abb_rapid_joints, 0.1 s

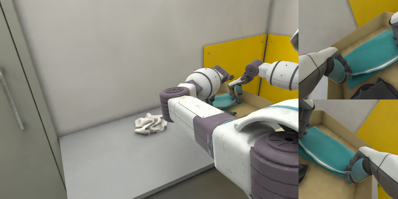R joints 85 56 -53 78 64 -62 13, 856 -477 36, -10 0 -100, 99 7 -10, 0, tips 22 46 154, 30 63 155, 5 61 153. L joints 109 -3 -89 63 50 -77 75, 852 -249 56, -10 -1 -99, -99 -8 10, 0, tips 20 -46 154, 30 -63 155, 6 -62 154. Torso joints 407. Base. Camera -85 524 704, 83 -35 -44, -42 -90 -8
T_ROB_R: MoveAbsJ [84.7,56.0,-53.0,78.0,64.2,-61.9,12.7], vmax, fine, tool0;
T_ROB_R: g_MoveTo 0.0;
T_ROB_R: Set_thumb [21.5,45.6,153.8];
T_ROB_R: Set_index [30.4,62.8,155.0];
T_ROB_R: Set_middle [5.4,61.3,152.9];
T_ROB_L: MoveAbsJ [109.3,-2.8,-89.5,63.0,50.2,-76.9,75.1], vmax, fine, tool0;
T_ROB_L: g_MoveTo 0.0;
T_ROB_L: Set_thumb [20.4,-45.8,153.6];
T_ROB_L: Set_index [30.3,-62.9,155.0];
T_ROB_L: Set_middle [6.3,-62.1,153.5];
Set_torso [407.2];
Set_base [0.0,0.0,0.0];

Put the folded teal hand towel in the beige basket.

T_ROB_R: MoveAbsJ [84.3,56.1,-53.0,78.2,64.2,-61.7,12.8], vmax, fine, tool0;
T_ROB_R: Set_thumb [21.5,46.6,151.8];
T_ROB_R: Set_index [29.4,70.8,154.0];
T_ROB_R: Set_middle [5.4,72.3,153.9];
T_ROB_L: MoveAbsJ [109.3,-2.9,-89.5,62.8,50.3,-76.9,74.9], vmax, fine, tool0;
T_ROB_L: Set_thumb [25.5,-81.7,137.9];
T_ROB_L: Set_index [28.7,-39.4,143.5];
T_ROB_L: Set_middle [6.8,-53.3,148.7];
Set_base [0.0,-0.1,0.0];
